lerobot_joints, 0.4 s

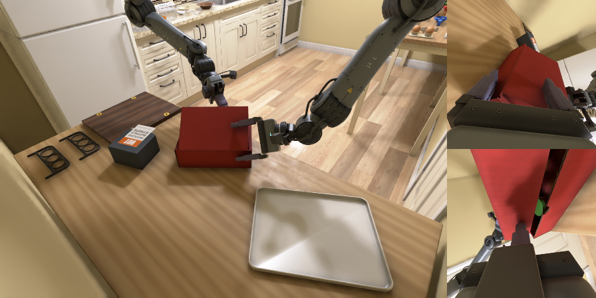R joints -21 29 -76 99 33 3 91, 137 55 984, 62 67 -41, -28 -30 -91, 0. L joints 2 52 -65 86 -13 37 -118, 254 145 955, 20 -93 -30, -58 -36 73, 94. Torso joints 774. Base. Camera 809 366 1430, -69 -34 -64, -40 92 -6
{"right_j1.pos": -20.6, "right_j2.pos": 28.8, "right_j3.pos": -75.8, "right_j4.pos": 99.0, "right_j5.pos": 32.9, "right_j6.pos": 2.8, "right_j7.pos": 91.2, "right_grip.pos": 0, "left_j1.pos": 2.3, "left_j2.pos": 52.3, "left_j3.pos": -64.6, "left_j4.pos": 86.2, "left_j5.pos": -12.8, "left_j6.pos": 36.8, "left_j7.pos": -118.0, "left_grip.pos": 100, "t1.pos": 773.7, "forward.pos": 0.0, "left.pos": 0.0, "turn_left.pos": 0.0}

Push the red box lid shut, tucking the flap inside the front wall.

{"right_j1.pos": -19.7, "right_j2.pos": 28.0, "right_j3.pos": -75.2, "right_j4.pos": 97.7, "right_j5.pos": 32.0, "right_j6.pos": 2.7, "right_j7.pos": 91.9, "right_grip.pos": 0, "left_j1.pos": 2.0, "left_j2.pos": 52.5, "left_j3.pos": -64.6, "left_j4.pos": 86.9, "left_j5.pos": -12.1, "left_j6.pos": 35.7, "left_j7.pos": -118.9, "left_grip.pos": 100, "t1.pos": 773.6, "forward.pos": 0.2, "left.pos": 0.0, "turn_left.pos": 0.0}
